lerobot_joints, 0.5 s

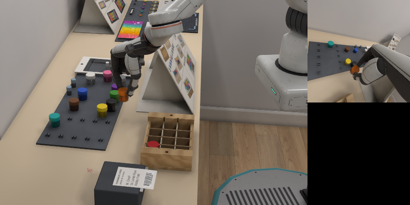R joints -25 31 93 -67 69 90, 685 137 124, 4 -4 -100, 55 -83 5, 14, tips 21 43 176, 22 92 178, 10 64 89, -15 61 79, -31 59 72. Torso joints 524. Base. Camera 801 1549 859, -13 -86 -49, -99 13 2
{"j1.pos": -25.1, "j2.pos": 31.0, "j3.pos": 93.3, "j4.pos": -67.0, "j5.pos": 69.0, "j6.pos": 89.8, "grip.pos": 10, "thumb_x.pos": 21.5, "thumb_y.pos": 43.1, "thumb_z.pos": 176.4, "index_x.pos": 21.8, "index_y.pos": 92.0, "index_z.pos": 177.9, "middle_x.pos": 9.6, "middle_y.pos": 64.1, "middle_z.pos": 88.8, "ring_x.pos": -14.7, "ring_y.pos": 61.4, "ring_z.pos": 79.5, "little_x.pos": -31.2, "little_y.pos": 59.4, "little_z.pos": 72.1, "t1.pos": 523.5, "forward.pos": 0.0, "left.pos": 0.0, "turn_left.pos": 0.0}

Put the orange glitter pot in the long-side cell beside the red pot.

{"j1.pos": -36.5, "j2.pos": 28.2, "j3.pos": 96.6, "j4.pos": -66.1, "j5.pos": 66.6, "j6.pos": 89.2, "grip.pos": 0, "thumb_x.pos": 22.2, "thumb_y.pos": 54.7, "thumb_z.pos": 173.3, "index_x.pos": 22.7, "index_y.pos": 80.0, "index_z.pos": 175.0, "middle_x.pos": 9.6, "middle_y.pos": 64.1, "middle_z.pos": 88.8, "ring_x.pos": -15.1, "ring_y.pos": 61.9, "ring_z.pos": 79.1, "little_x.pos": -30.5, "little_y.pos": 59.4, "little_z.pos": 72.1, "t1.pos": 523.5, "forward.pos": 0.0, "left.pos": -0.1, "turn_left.pos": 0.0}
